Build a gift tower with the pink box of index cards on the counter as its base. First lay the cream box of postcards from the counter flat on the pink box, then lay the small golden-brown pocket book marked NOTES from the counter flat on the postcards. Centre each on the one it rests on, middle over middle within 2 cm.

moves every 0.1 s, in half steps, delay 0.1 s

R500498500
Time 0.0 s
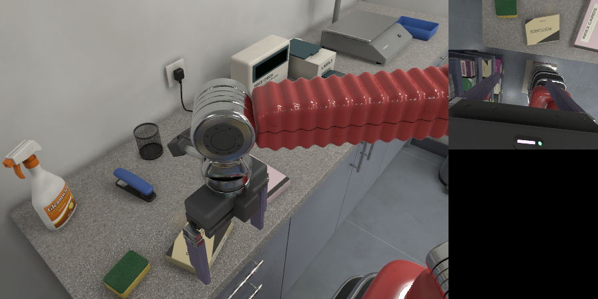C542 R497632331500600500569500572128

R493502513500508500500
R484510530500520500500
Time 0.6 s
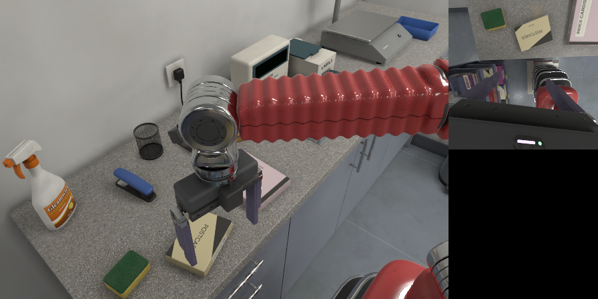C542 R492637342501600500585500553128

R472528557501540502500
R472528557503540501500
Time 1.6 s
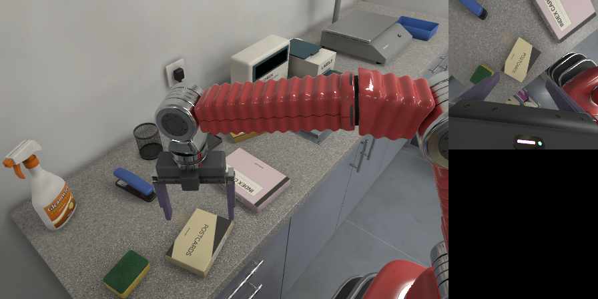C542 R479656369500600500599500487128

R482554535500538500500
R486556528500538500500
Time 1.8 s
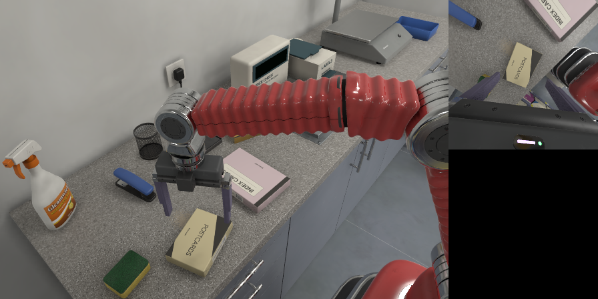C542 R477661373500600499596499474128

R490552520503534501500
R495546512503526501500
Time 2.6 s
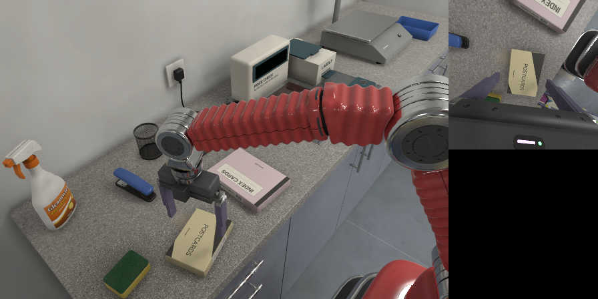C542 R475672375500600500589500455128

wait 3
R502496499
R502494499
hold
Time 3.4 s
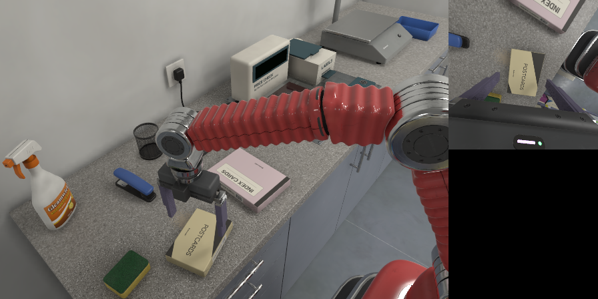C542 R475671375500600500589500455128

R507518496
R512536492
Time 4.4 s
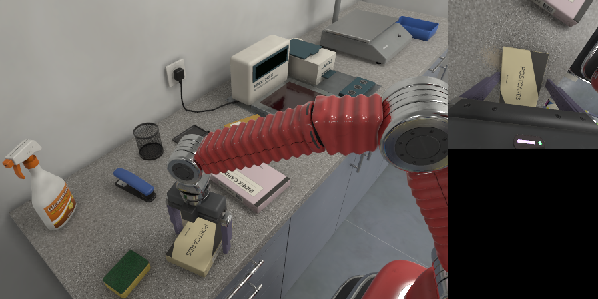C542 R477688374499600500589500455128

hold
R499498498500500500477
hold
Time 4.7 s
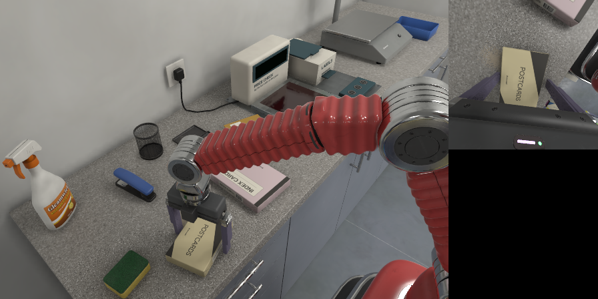C542 R478688374499600500589500455128

hold
hold
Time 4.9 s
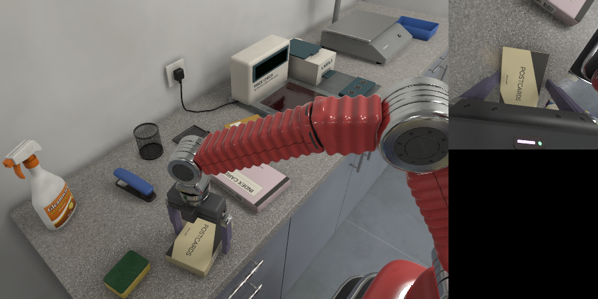C542 R477688374499600500589500455121

hold
R502498499
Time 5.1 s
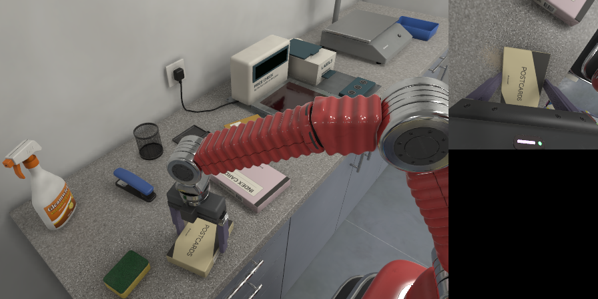C542 R477688374499600500589501455110

hold
R502498499500500500493
R502498499500500500504
hold
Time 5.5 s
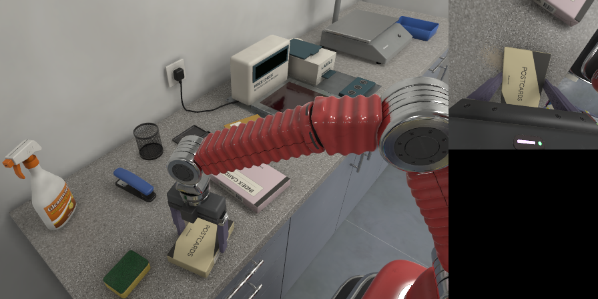C542 R477688374499600500589501455110

hold
hold
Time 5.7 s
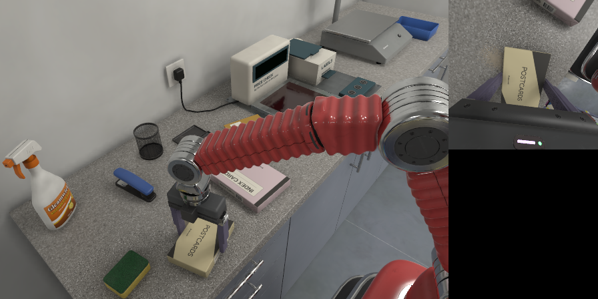C542 R478688374499600500589500455110

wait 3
R500470500
R501442502500498500500
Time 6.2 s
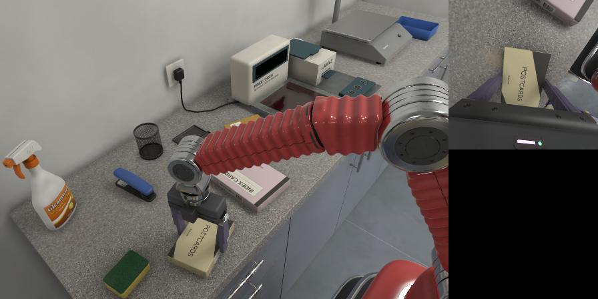C542 R478687374500600500589500455110

R505420509500484500500
R512420517502470499500
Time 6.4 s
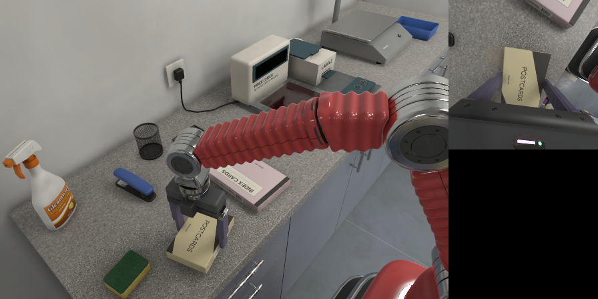C542 R478680375499600500591500458110

R522432537502462499500
R531450553500460500500
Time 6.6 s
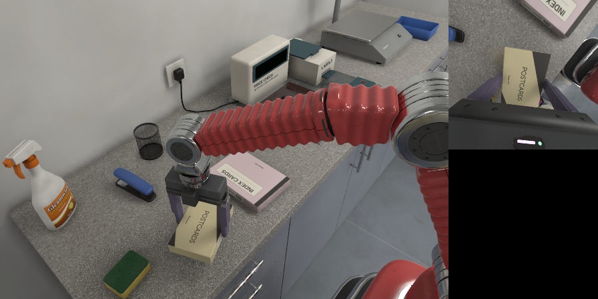C542 R480672378499600500596501471110

R542472567499458498500
R545484570500458500500
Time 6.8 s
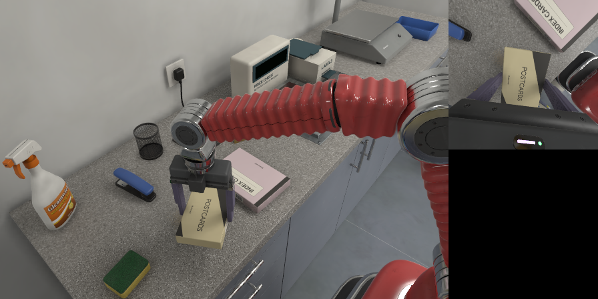C542 R485669386500600500599500489110

R546492572502458499500
R544496572502458499500
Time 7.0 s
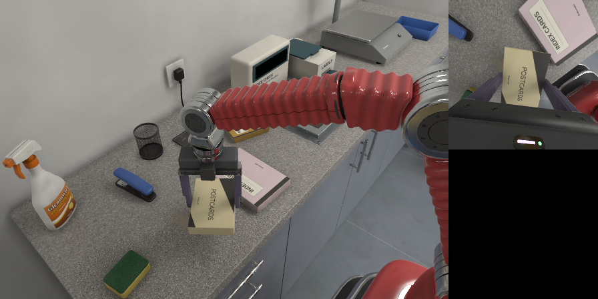C542 R488669391499600500600501500110

R544496572502458499500
R544496572500458500500
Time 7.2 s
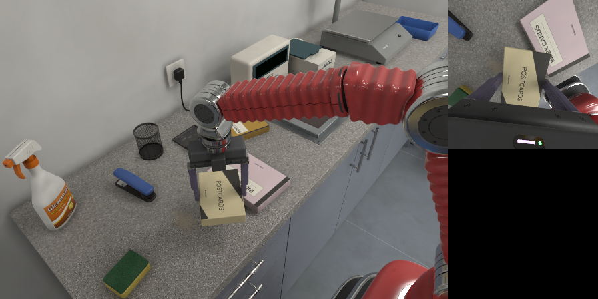C542 R493669399500600500599500515110

R544496572502458499500
R543498570502458499500
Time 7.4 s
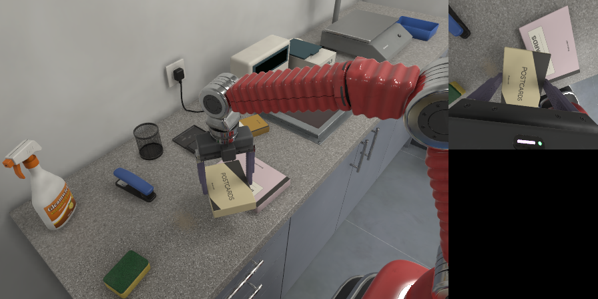C542 R497669406500600500596501529110

R545500570502458499500
R545504570502460499500
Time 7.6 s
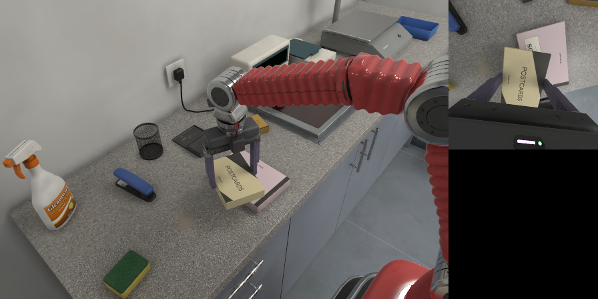C542 R503670415500600500589500546110

R542510568502460499500
R539516565501462497500
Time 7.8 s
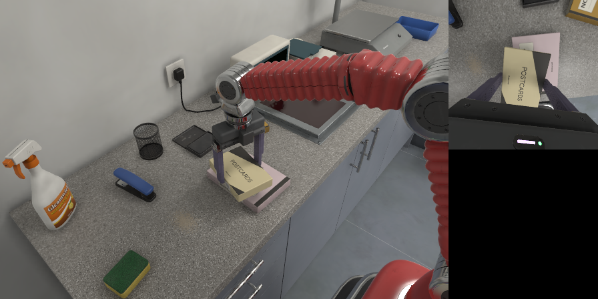C542 R506671420499600500583500555110

R531520553499468498500
R523518539500476500500
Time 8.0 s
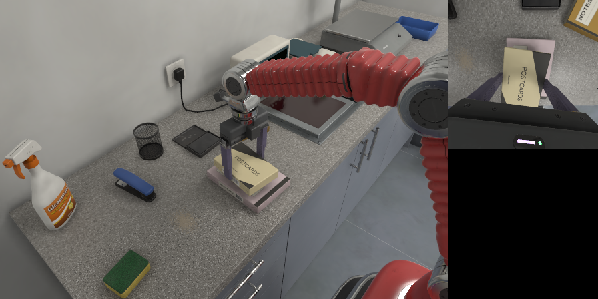C542 R509673426500600500576500565110

R513510521
R507502508502496499500
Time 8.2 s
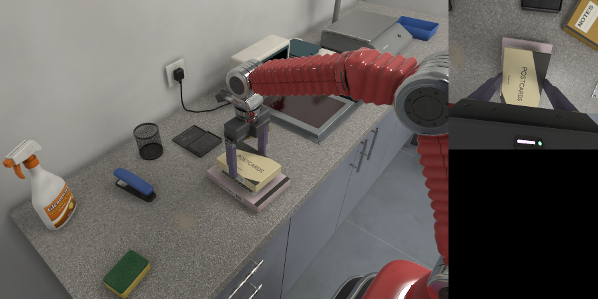C542 R511675428500600500572500569110

R503498501
hold
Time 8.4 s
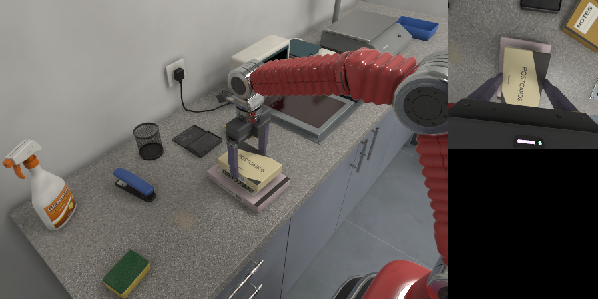C542 R511676429500600501572499569110

hold
hold
R497504497
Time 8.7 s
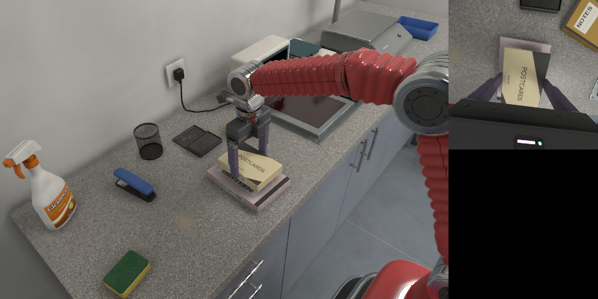C542 R511676429500600501572499569110

R494514495498502501500
R494518495
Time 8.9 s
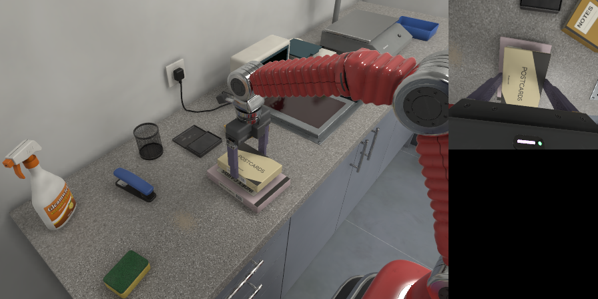C542 R511677428500600500573500569110

R497516499
R499512498
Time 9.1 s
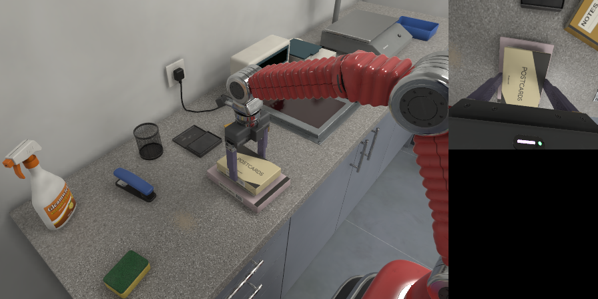C542 R510679428500600500573500568110

R500510500500500500518
hold
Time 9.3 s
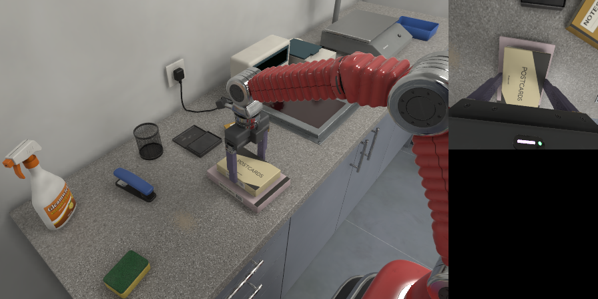C542 R510681428500600500573500568110

hold
R502500499
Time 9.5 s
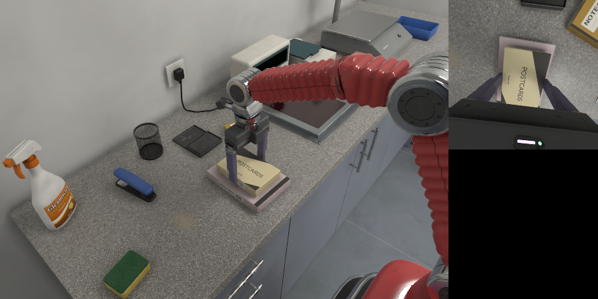C542 R510681428500600500573500568110

hold
hold
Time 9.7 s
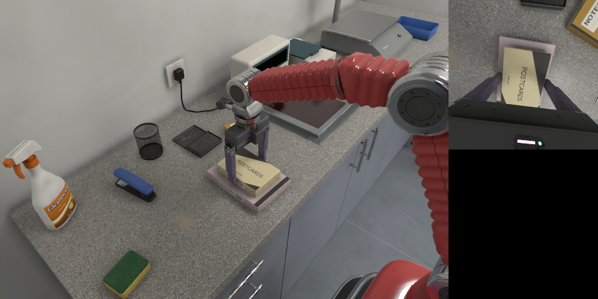C542 R510681428500600500573500568128

hold
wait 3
R499474498
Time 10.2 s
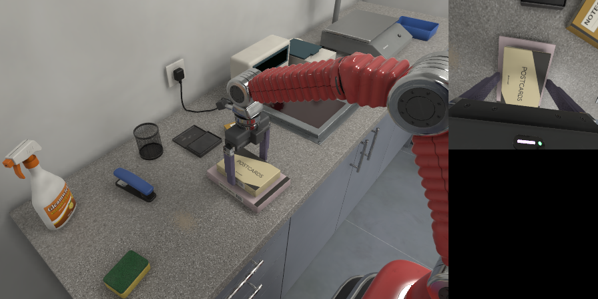C542 R510681428500600500573500568128

R500450500
R501434510501488502500
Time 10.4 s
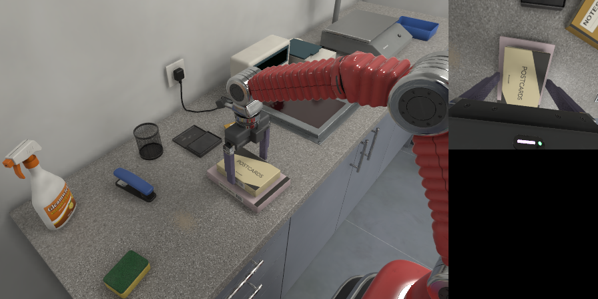C542 R510677428500600500573500568128

R502436527500476500500
R504448545500466500500
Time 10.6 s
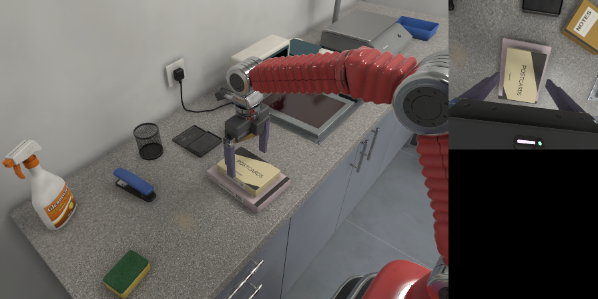C542 R510670430499600500567500574128

R504466560500462500483
R504482568500462500500
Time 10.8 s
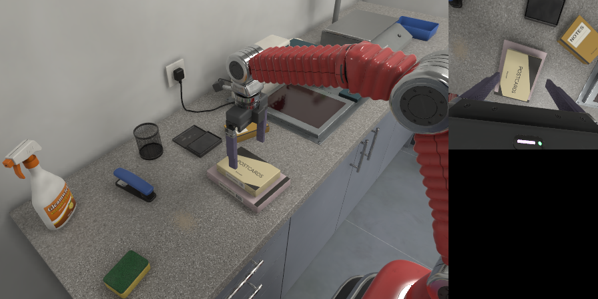C542 R511666436499600500557501582128

R503490570500462500500
R504496572502462499500
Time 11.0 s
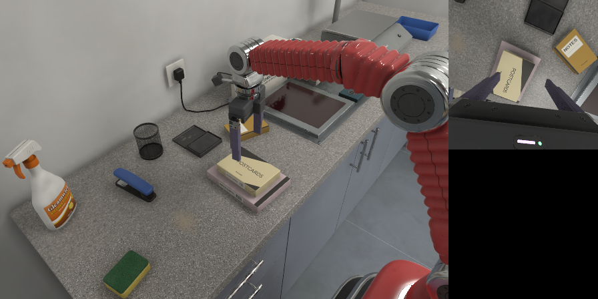C542 R511666443500600499546501589117

R504498574502462499500
R504498574502462499500
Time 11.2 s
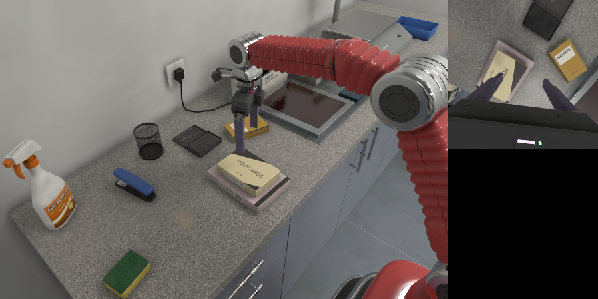C542 R512666450500600500533500594111

R504498574500462500500
R506498572500462500500
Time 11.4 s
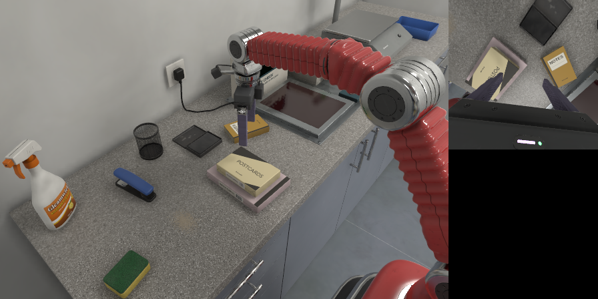C542 R512665458500600499520501598111

R504500572501462502500
R504502572503462501500
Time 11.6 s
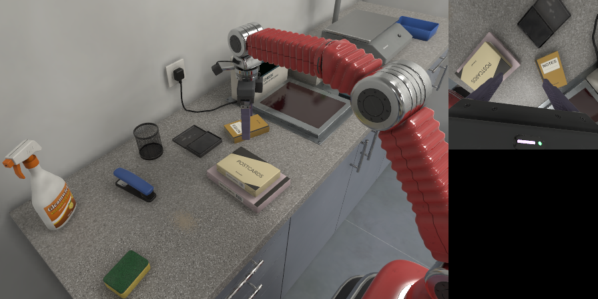C542 R513666465500600499507501600111

R503506570502462499500
R505514570502462499500
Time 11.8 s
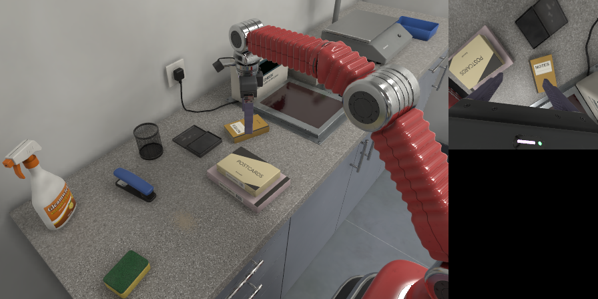C542 R513666472500600499493501600111

R504520568500462500500
R504526566501462502500
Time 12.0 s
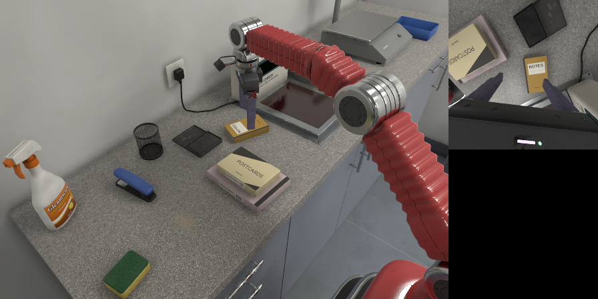C542 R514668479500600499480501598111

R501530558503464501500
R502528547502472499500
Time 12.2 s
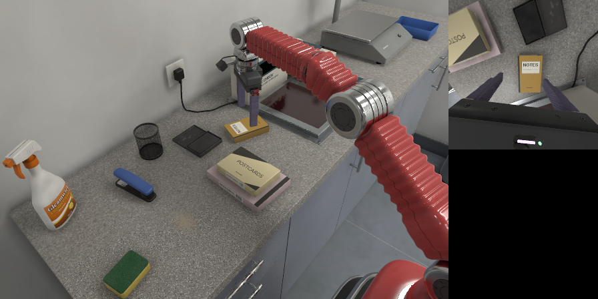C542 R514672485499600499467500595111

R503524535502480499500
R502516520500488500500
